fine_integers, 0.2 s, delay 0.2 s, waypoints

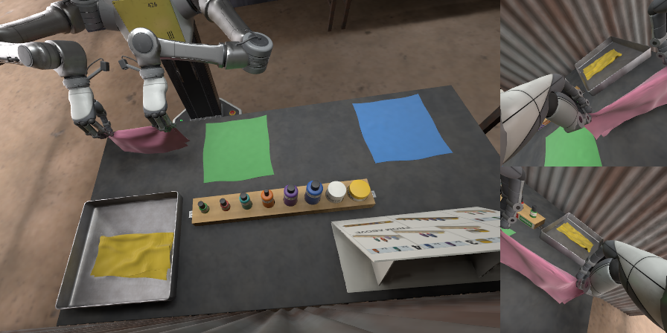R 635 -106 181, 3 0 -100, 100 -2 3, 0, tips 18 44 133, 24 58 135, 6 57 135, -12 52 132. L 646 89 181, 3 -1 -100, -100 3 -3, 0, tips 17 -42 133, 26 -56 135, 6 -57 135, -11 -51 131. Base. Camera 1170 391 759, -50 -7 -86, 8 99 -12
63504,-10573,18095,22342,21821,298,0,1753,4386,13316,2433,5786,13539,625,5714,13548,-1159,5175,13165,64576,8905,18143,-21793,22437,-360,0,1720,-4178,13307,2595,-5648,13513,589,-5708,13536,-1119,-5124,13136,0,0,0

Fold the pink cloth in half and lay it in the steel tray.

63504,-10573,20295,22369,21877,230,25,1856,5815,12733,2285,4802,13120,603,5253,13333,-1160,5169,13165,64576,8905,20343,-21787,22440,-331,0,1831,-5405,12836,2336,-4708,13128,574,-5207,13293,-1122,-5297,13136,-18,-20,-1
